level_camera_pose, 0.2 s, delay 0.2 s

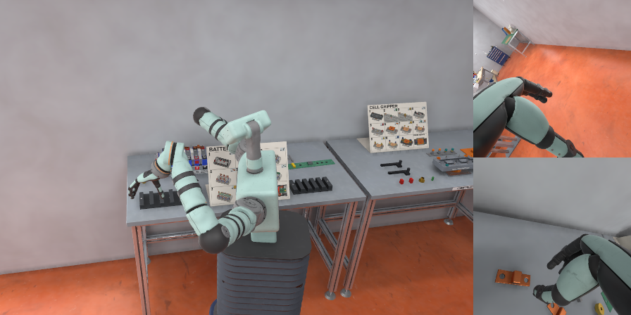R 57 1216 2075, 0 100 1, 64 -1 77, 18, tips 12 18 104, 13 60 105, 5 37 62. L -267 831 1097, 0 100 0, 100 0 -5, 81, tips 13 10 103, 18 -89 104, 3 -90 105. Base. Camera 1287, 2 52 85, 100 -4 0
R514804769500600501564499577018t500500500i500500500m500500500 L433708524500600500600500495081t500500500i500500500m500500500 B500500500

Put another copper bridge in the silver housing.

R530809758500600501577499563018
